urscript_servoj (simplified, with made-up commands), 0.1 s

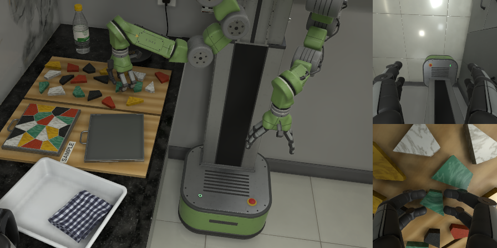R joints 80 -39 69 84 119 149 -4, 136 -496 18, 0 0 -100, 72 69 0, 30, tips 18 -23 130, 18 24 131, -18 24 131, -18 -24 130. L joints -22 -41 80 71 124 143 -124, 380 77 26, 0 0 -100, 0 -100 0, 126, tips 18 74 147, 18 -74 147, -18 -74 147, -18 74 147. Torso joints 694. Base. Camera 1406 -172 978, -75 -3 -66, -10 99 7
right: servoj([1.3875, -0.6848, 1.2006, 1.4640, 2.0734, 2.6051, -0.0759])
right: rq_move(194)
right: set_thumb([0.018, -0.023, 0.130])
right: set_index([0.018, 0.024, 0.131])
right: set_middle([-0.018, 0.024, 0.131])
right: set_ring([-0.018, -0.024, 0.130])
left: servoj([-0.3812, -0.7091, 1.3920, 1.2444, 2.1590, 2.4977, -2.1722])
left: rq_move(0)
left: set_thumb([0.018, 0.074, 0.147])
left: set_index([0.018, -0.074, 0.147])
left: set_middle([-0.018, -0.074, 0.147])
left: set_ring([-0.018, 0.074, 0.147])
set_torso([0.694])
set_base([0.000, 0.000, 0.0000])

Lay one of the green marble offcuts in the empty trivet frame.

right: rq_move(204)
right: set_thumb([0.018, -0.022, 0.130])
right: set_index([0.018, 0.019, 0.131])
right: set_middle([-0.018, 0.019, 0.131])
right: set_ring([-0.018, -0.019, 0.130])
set_base([0.000, 0.000, 0.0004])
